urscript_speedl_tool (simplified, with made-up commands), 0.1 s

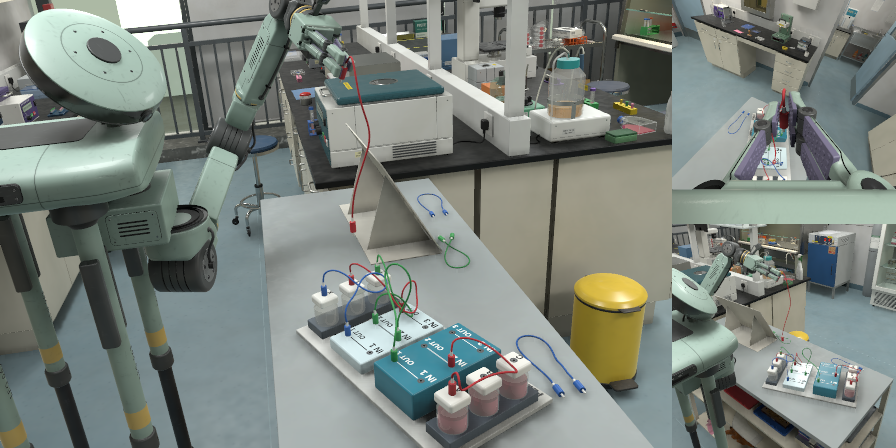R -5 194 1155, 41 37 -83, -85 -19 -50, 11. Base. Camera 750, -3 41 91, 100 8 0

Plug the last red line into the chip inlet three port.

speedl(in_tool([0.000, 0.000, 0.000, 0.00, 0.00, 0.00]), a=5)
rq_move(237)
set_base([0.000, 0.000, 0.00])
